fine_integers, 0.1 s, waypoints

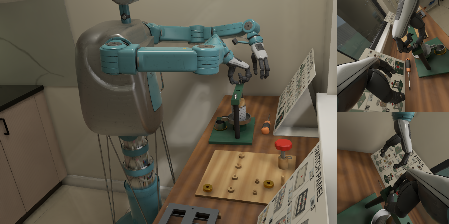R 491 94 192, 0 0 -100, 97 23 0, 6, tips 18 31 106, 18 61 108, 7 43 69. L 587 190 202, 0 0 -100, -33 94 0, 58, tips 15 -10 125, 24 -83 125, 7 -83 126. Base. Camera 380 -1303 680, -14 91 -39, 99 10 -12
49099,9439,19158,-19483,-24618,-59,567,1774,3128,10648,1801,6051,10777,665,4340,6853,58682,19021,20249,5294,-30955,14,5765,1539,-1017,12459,2379,-8271,12524,656,-8294,12561,0,0,0

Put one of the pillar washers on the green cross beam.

49079,9431,19245,-19554,-24639,-37,723,1774,3028,10648,1798,6191,10808,656,4341,6932,58685,18973,20244,5509,-30896,15,5732,1517,-990,12458,2372,-8229,12518,654,-8315,12565,52,35,-1
